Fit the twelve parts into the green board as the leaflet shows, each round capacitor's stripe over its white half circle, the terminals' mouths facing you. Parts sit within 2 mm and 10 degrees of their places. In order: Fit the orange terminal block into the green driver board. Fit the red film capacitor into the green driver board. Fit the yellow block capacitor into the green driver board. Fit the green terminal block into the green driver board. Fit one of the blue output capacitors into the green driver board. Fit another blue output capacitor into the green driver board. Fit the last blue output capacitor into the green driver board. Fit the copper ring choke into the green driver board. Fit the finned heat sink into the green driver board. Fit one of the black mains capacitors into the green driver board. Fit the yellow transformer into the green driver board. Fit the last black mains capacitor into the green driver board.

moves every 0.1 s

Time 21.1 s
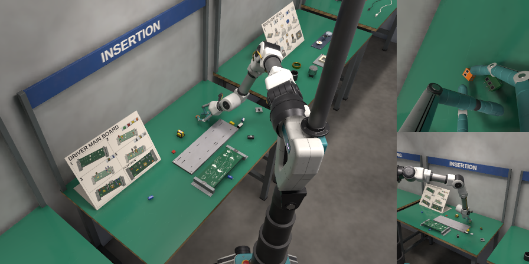C546 R500870648444569546554572456049t500553654i518510700m482510700e579738601

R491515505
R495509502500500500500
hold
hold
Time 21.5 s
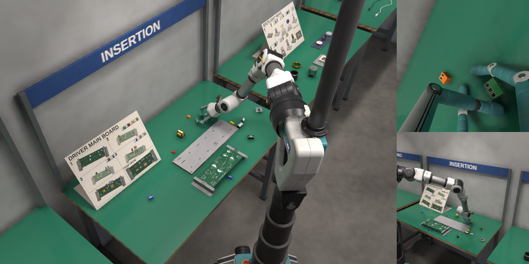C546 R498874649444569545554572456049t500553654i518510700m482510700e581745599

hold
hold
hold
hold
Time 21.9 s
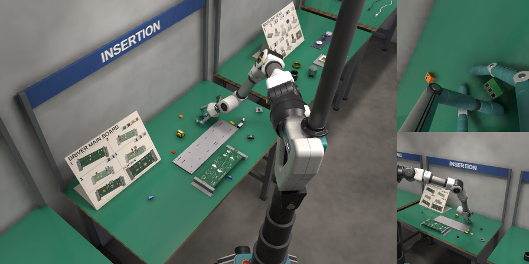C546 R498875649444569545554572456049t500553654i518510700m482510700e581746599

R502492495
R505486493
R508479490
R510476489
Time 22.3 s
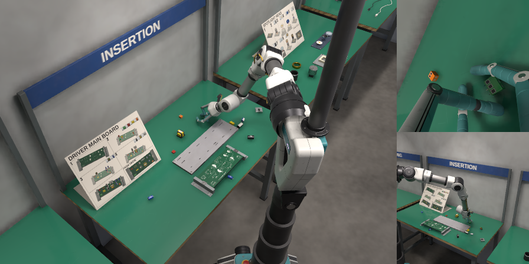C546 R500871648444569545554572456049t500553654i518510700m482510700e580741600

R510477489
R509481491
R506488493
hold
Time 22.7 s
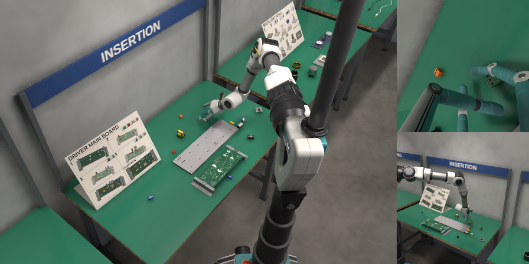C546 R502866646444569545554572456049t500553654i518510700m482510700e576731602

hold
hold
hold
R500491498
R498482499
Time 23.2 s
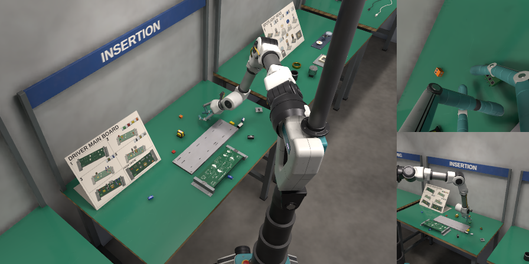C546 R503865645444569545553572456049t500553654i518510700m482510700e575730602

R490469499500500499500
R480461499499500498500
R461466500497500496500
R447477500496500494500
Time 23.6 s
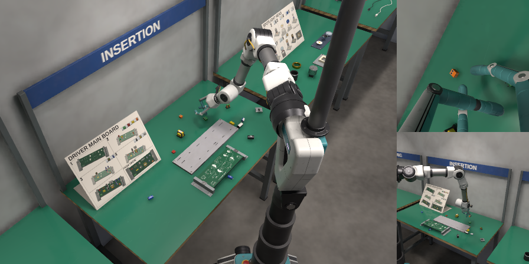C546 R495855646446571544555570455049t500553654i518510700m482510700e567719602

R447491499496500495500
R457499499497500496500
R471503500498500497500
R482504500
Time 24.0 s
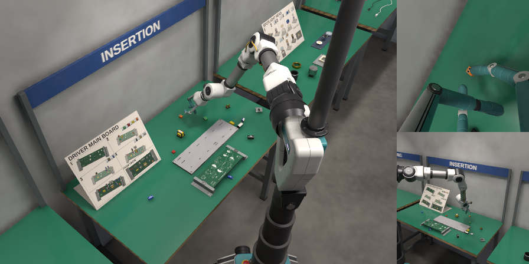C546 R481855646450576542559565452049t500553654i517510700m482510700e570725602

R489507500499500499500
R492511499
R493516499
R493520499500500500500
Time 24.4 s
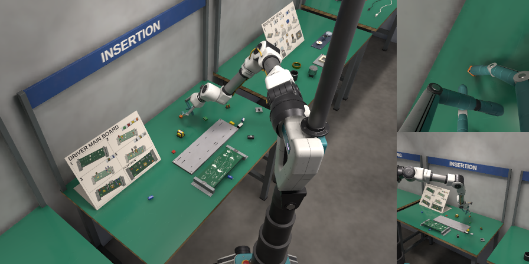C546 R478859647450576541559564452049t500553654i517510700m482510700e576737601

R494519500
R495516500
R498510500
hold
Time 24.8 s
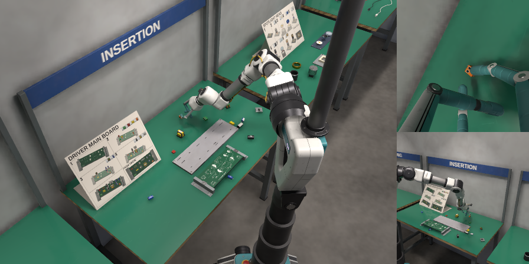C546 R476865647450577541559564452049t500553654i517510700m482510700e577746599

hold
hold
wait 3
R503497499
hold
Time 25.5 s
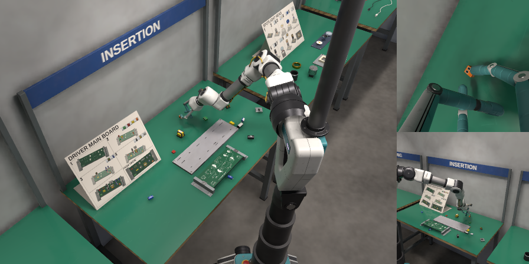C546 R477865647450576541559564452049t500553654i517510700m482510700e577747599

hold
R502498499
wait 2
R500504501
R497510504500499500500
